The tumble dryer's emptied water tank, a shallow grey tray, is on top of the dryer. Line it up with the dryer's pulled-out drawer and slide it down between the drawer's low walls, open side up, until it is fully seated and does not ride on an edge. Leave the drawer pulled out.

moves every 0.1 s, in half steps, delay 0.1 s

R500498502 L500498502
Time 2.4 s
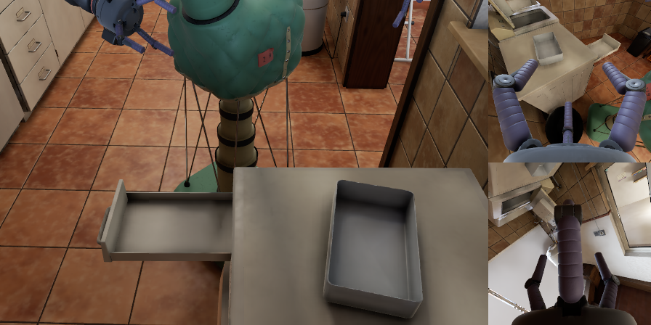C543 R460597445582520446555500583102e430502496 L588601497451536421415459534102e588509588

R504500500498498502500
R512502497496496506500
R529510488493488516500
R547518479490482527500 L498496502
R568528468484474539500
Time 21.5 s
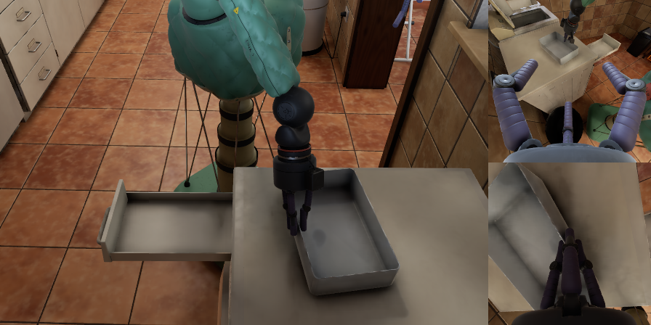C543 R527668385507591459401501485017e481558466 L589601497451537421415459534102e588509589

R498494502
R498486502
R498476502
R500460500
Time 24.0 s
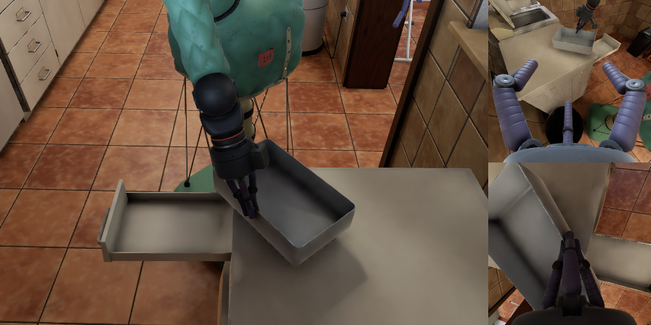C543 R502658387528591469424501435007e461536457 L588601497451537421415459534102e588509589

R440494507500458498500
R434494508500456498500
R432494510500452498500
R430494510498452498500
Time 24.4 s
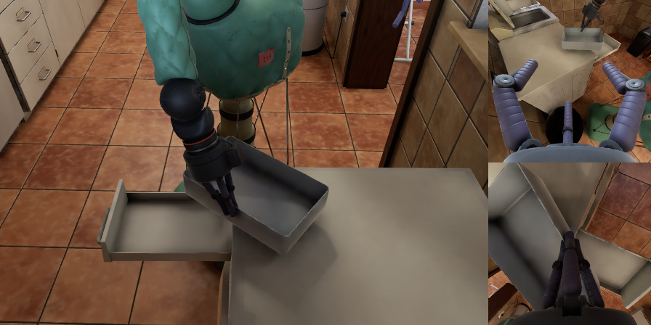C543 R492658388535591477442501419007e454536457 L588601497451537421415459534102e588509589

R428494510500452498500
R428494510500452498500
R426496510500452500500
R428498510500454500500
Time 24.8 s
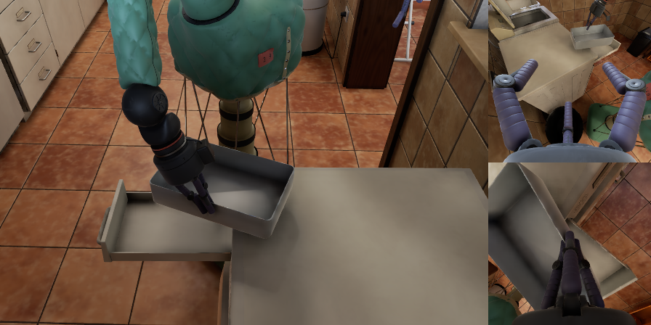C543 R481658389541590487467501406007e448538457 L588601497451537421415459534102e588509589

R427502512500454500500
R422504510500454500500
R420512511502462500500
R424522510502474500500
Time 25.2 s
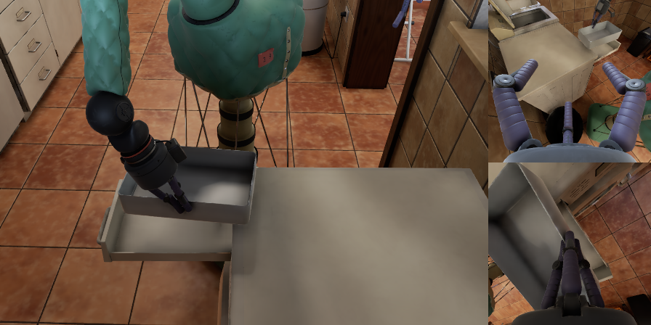C543 R468659391543590498493501400007e443542455 L588601497451537421415459534102e588509589

R442526507
R464526506500494500500
R484516505
hold
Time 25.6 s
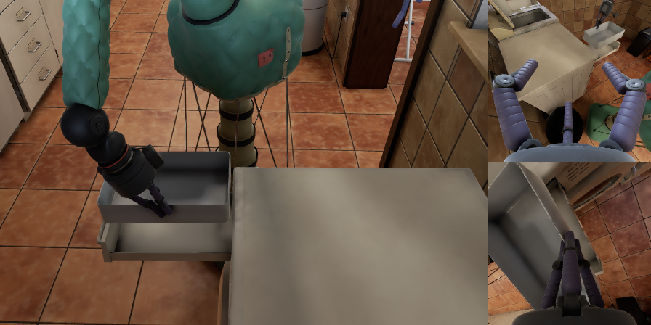C543 R459664391543590502501501400007e438547453 L588601497451537421415459534102e588509589

hold
hold
R500496504502500502500
hold
R500498504
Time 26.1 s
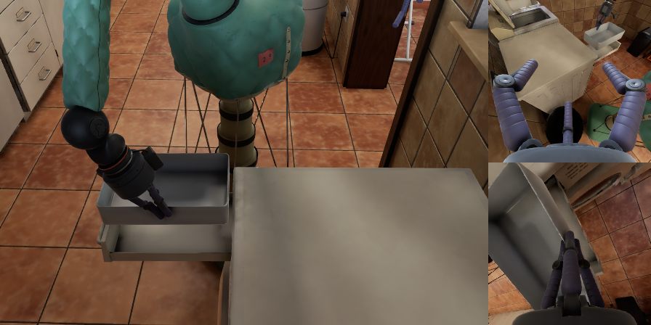C543 R459665391543590502502501400007e438548453 L588601497451537421415459534102e588509589

R500504504
R504516506
R506532506502502500500
R508548506
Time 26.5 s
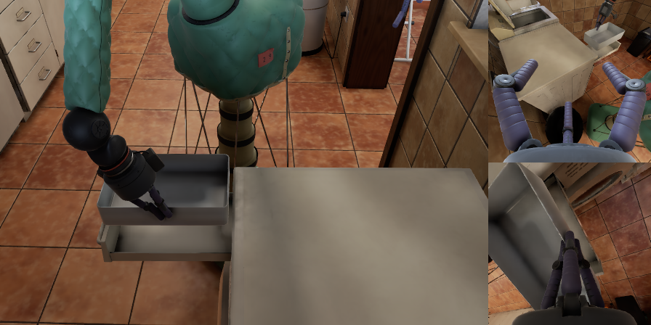C543 R459666392542591502502501400007e438549452 L588601497451537421415459534102e588509589

R506558506
R502564504
R500568504
R498568504
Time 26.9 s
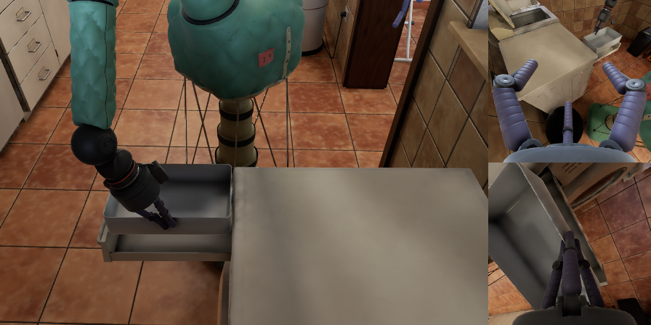C543 R460676392542591502501502400007e439556450 L588601497451537421415459534102e588509589

R498564502
R498556500
R500544502
R502532502
